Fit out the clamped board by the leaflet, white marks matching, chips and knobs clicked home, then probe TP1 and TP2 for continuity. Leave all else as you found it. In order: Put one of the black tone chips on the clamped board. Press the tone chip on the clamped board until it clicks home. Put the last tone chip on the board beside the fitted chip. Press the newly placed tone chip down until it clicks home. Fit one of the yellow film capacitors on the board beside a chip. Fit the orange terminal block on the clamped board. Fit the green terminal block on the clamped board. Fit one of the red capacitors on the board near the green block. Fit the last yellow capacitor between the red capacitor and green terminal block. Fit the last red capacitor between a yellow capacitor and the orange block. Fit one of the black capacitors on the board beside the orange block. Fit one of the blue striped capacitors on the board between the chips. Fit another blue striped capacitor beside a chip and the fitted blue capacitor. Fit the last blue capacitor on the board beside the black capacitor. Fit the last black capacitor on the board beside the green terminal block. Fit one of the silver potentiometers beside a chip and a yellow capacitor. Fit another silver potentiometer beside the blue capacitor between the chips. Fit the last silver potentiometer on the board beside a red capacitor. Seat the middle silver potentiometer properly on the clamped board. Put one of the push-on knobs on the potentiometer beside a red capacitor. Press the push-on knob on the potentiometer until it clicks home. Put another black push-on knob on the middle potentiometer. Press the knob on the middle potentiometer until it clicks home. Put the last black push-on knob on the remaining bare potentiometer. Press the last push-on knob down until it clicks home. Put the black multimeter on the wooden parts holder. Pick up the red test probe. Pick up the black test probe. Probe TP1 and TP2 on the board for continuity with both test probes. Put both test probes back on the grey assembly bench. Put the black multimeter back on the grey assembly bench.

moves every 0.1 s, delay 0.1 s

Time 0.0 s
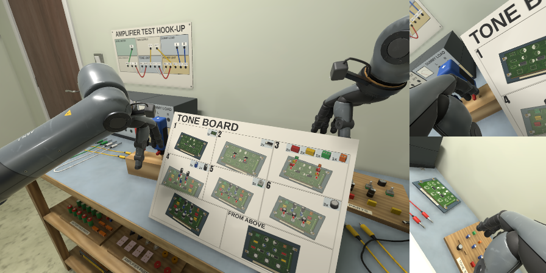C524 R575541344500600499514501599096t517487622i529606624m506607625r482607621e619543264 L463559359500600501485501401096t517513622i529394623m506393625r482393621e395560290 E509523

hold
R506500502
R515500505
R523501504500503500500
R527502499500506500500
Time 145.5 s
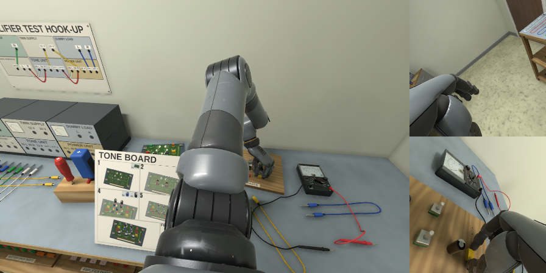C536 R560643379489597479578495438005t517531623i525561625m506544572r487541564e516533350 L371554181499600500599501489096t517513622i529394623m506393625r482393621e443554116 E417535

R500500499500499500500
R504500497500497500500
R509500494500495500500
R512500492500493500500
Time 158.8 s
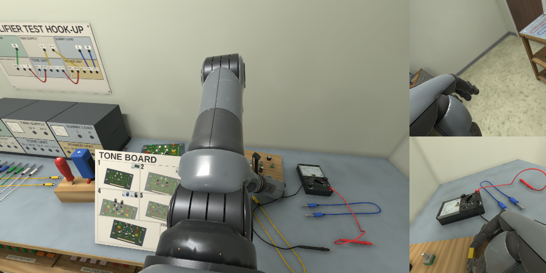C536 R572645373527563573588515454005t518531624i525560625m506545563r486543557e513531350 L371554181499600500599501489096t517513622i529394623m506393625r482393621e443554116 E417535

hold
hold
Rt500505499i500495498
Rt501500500i500500499
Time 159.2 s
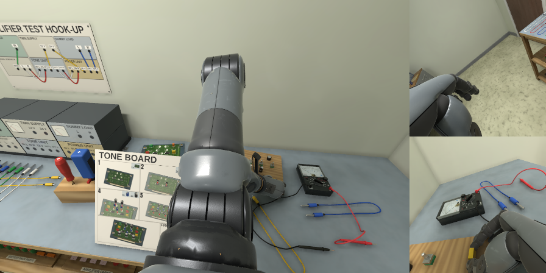C536 R572645373527563573588515454005t517531623i525559625m506545563r486543557e513531350 L371554181499600500599501489096t517513622i529394623m506393625r482393621e443554116 E417535

Rt500499500i500501500
Rt500498500i500501500
Rt499497500i500502500
Rt499496500i500502500
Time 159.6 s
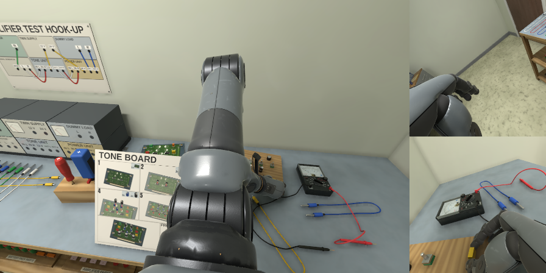C536 R572645373527563573588515454007t518530623i525562625m506545563r486543557e513531350 L371554181499600500599501489096t517513622i529394623m506393625r482393621e443554116 E417535

Rt499494500i501506500m500499504r500498504
Rt498493500i500507500m500500506r500498506
Rt498494500i501507500m500501507r500498507
Rt498496500m500500506r500499505
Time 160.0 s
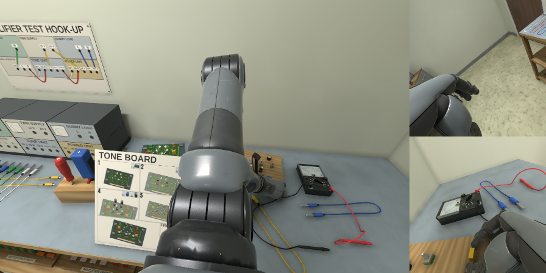C536 R572645373527563573588515454015t518524623i525566624m506544567r487541561e513531350 L371554181499600500599501489096t517513622i529394623m506393625r482393621e443554116 E417535

Ri500504500m500500505r500499504
R501500500t499502500i500501500m500499504
R500499500t500507499i500495499m500499501r500500501
R500498500t500512498i499491498m500500497r500500497
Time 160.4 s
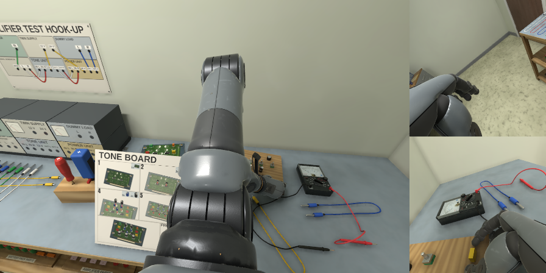C536 R572645373527563573588515454018t517522623i526569624m506544574r487540566e513531350 L371554181499600500599501489096t517513622i529394623m506393625r482393621e443554116 E417535

R500497500499500500500t501511498i499491498m500500497
R500496500498500500500i500494499m500500497r500500497
R501496500495500501500t501501500i500499500m500500497r500500497
R501496501491501503500t500498501i500502501m500500497
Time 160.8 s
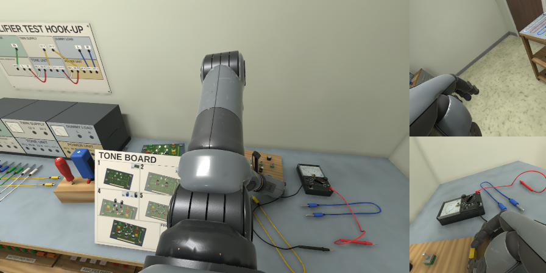C536 R572644373527565571588514454005t517531622i525562623m506544570r487540563e513529349 L371554181499600500599501489096t517513622i529394623m506393625r482393621e443554116 E417535

R500495502487501505500i500501501m500500497r500501498
R500494502484501506500i500501501m500500499
R499494502483502506500t500498500i500502500m500500501r500501501
R499494503483502506500t500495501i500504501m500500506r500500506e505486491
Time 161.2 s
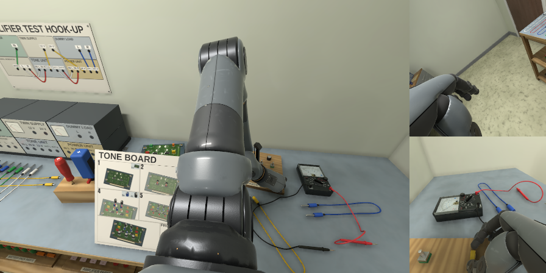C536 R572642373524580556586510449008t517529623i525564624m506544567r487541560e512523346 L371554181499600500599501489096t517513622i529394623m506393625r482393621e443554116 E417535

R500495504483501507500
R500495504482501507500m500500506r500499505
R501495503482501506500t500499500i500501500m500500503
R500496503482501507500
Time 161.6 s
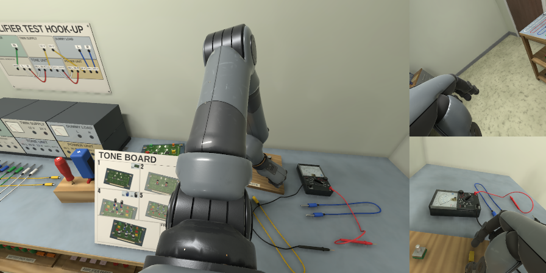C536 R571640373517593532583504445014t517525624i525567625m506544574r487540566e515518343 L371554181499600500599501489096t517513622i529394623m506393625r482393621e443554116 E417535

R500497502482501507500
R500497502483501506500
R500498502486501505500
R499498502489501504500
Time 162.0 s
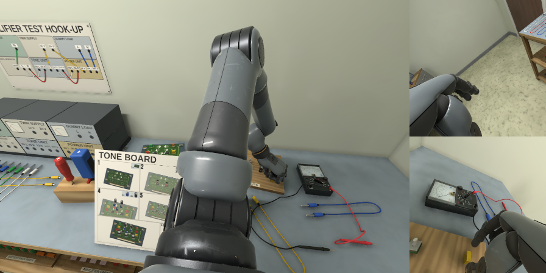C536 R571639373508599507582497443014t517525624i525568625m506544575r487540567e518519343 L371554181499600500599501489096t517513622i529394623m506393625r482393621e443554116 E417535

R500498501493501503500
hold
hold
hold
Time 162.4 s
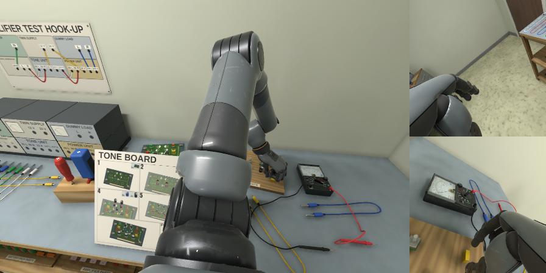C536 R570639374505600499582496443014t517525624i525568625m506544575r487540567e519521344 L371554181499600500599501489096t517513622i529394623m506393625r482393621e443554116 E417535

R501505500500501500500
R502510501499502501500
R502512501
R501510500
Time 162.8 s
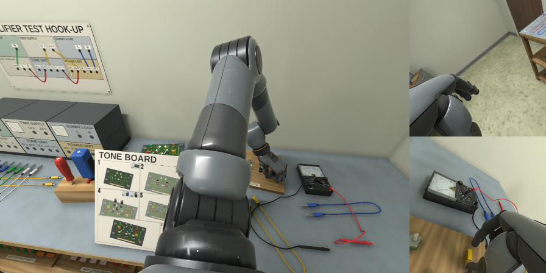C536 R571641374504600498581496441014t517525624i525568625m506544575r487540567e519523345 L371554181499600500599501489096t517513622i529394623m506393625r482393621e443554116 E417535

R500505500
hold
hold
hold
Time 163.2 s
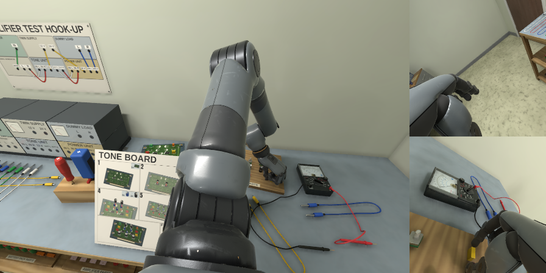C536 R571643374504600498581496441014t517525624i525568625m506544575r487540567e518525346 L371554181499600500599501489096t517513622i529394623m506393625r482393621e443554116 E417535

Rt500503500i500497500
Rt500505500i500495500
Rt500505500i500495500
Rt500504500i500495500
Rt500504500i500495500
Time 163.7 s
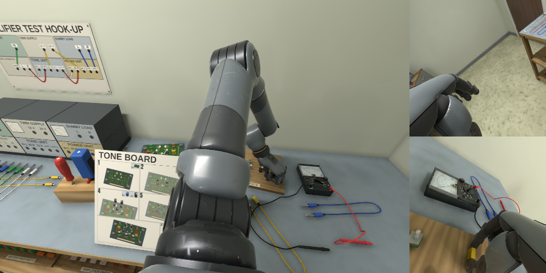C536 R571643374504600498581496441007t517530624i525563625m506544575r487540567e518525346 L371554181499600500599501489096t517513622i529394623m506393625r482393621e443554116 E417535

Rt500504500i500499500
Rt500501500i500497499
Rt500505498i499493497m500500499r500500499
Rt501509497i499487496m500500497r500500497
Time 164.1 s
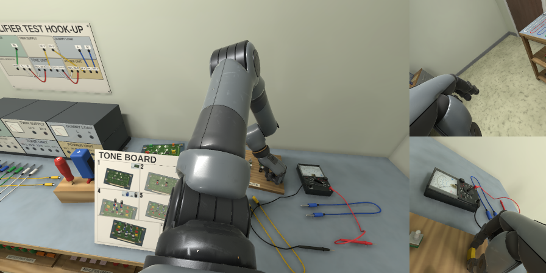C536 R571643374504600498581496441005t517531624i525562625m506544575r487540567e518525346 L371554181499600500599501489096t517513622i529394623m506393625r482393621e443554116 E417535

Rt502513496i499486495
Rm500500497r500500497
Rm500500497r500500497
Rm500500497r500500497
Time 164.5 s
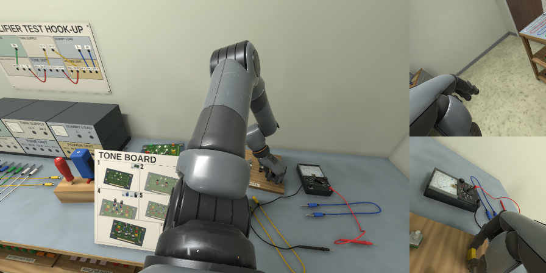C536 R571643374504600498581496441004t516532623i525560625m506544572r487540564e518525346 L371554181499600500599501489096t517513622i529394623m506393625r482393621e443554116 E417535

Rm500500497r500500497
hold
Rm500500497r500500497
R500496500
R500491500
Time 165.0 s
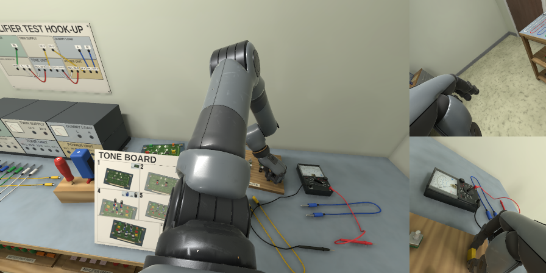C536 R571643374504600498581496441004t516532623i525560625m506544568r487540560e518525346 L371554181499600500599501489096t517513622i529394623m506393625r482393621e443554116 E417535

R500483500m500500497r500501498
R498477499500501500500
R490478498500506500500
R479485499500512500500m500501499r500502499
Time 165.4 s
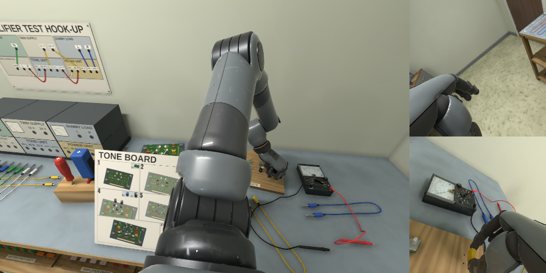C536 R571637374504600498580496441004t516532623i525560625m506544564r487541557e519520343 L371554181499600500599501489096t517513622i529394623m506393625r482393621e443554116 E417535

R471492502500516500500
R467497504500518500500
R465499506500519500500
R465500506500519501500
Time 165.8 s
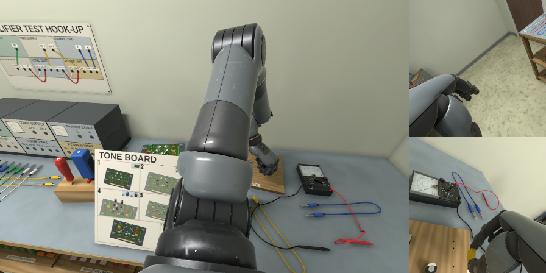C536 R559632374504600498566496425004t516532623i525560625m506545563r486543556e519517342 L371554181499600500599501489096t517513622i529394623m506393625r482393621e443554116 E417535

R465499507500519501500
R465500508500518501500
R466500509500518500500
R466500510500519500500
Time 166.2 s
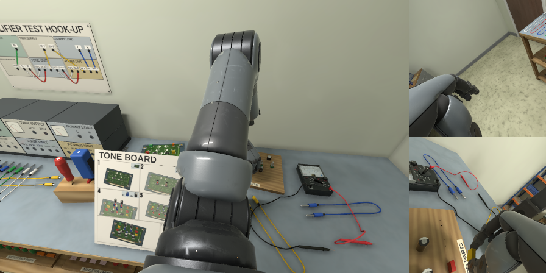C536 R544631377502600497542496409004t516532623i525560625m506545563r486543556e518520344 L371554181499600500599501489096t517513622i529394623m506393625r482393621e443554116 E417535

R465501510500519501500
R466500510500518501500
R466500509500518501500
R466500510501519500500
